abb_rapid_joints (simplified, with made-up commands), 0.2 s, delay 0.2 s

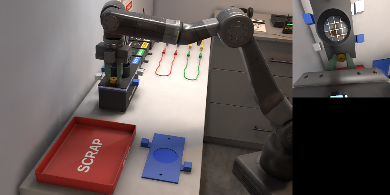R joints -70 44 37 0 99 -74, 336 567 970, 0 0 -100, -60 -80 0, 29. Torso joints 265. Base. Camera -682 848 1483, 81 -32 -48, -35 -94 5
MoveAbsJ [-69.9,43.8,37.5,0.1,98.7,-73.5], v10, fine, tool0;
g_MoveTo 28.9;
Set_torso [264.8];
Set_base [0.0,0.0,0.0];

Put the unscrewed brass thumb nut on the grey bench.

MoveAbsJ [-69.9,43.9,36.9,0.0,99.3,-125.3], v20, fine, tool0;
g_MoveTo 0.3;
Set_base [-0.2,0.0,0.0];
